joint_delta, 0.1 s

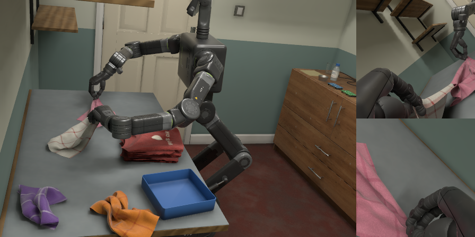R joints 72 33 -80 106 40 -74 63, 513 -70 45, 0 1 -100, 98 20 0, 0, tips 19 48 121, 24 58 125, 6 51 125, -13 51 122, -27 53 109. L joints 51 52 -20 43 127 -95 -88, 520 420 126, 23 -62 -75, -27 70 -66, 0, tips 7 -63 117, 22 -47 122, 4 -72 128, -12 -54 121, -28 -56 109. Torso joints 274. Base. Camera 619 1808 784, -26 -88 -40, -96 23 13

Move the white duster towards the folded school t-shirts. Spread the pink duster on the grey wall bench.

R501496499498499498501500t501527483i496482492m499489495r500500500l500500500 L504499499489499494495501t512479487i498512494m501520492r500500500l500500500 B490449499
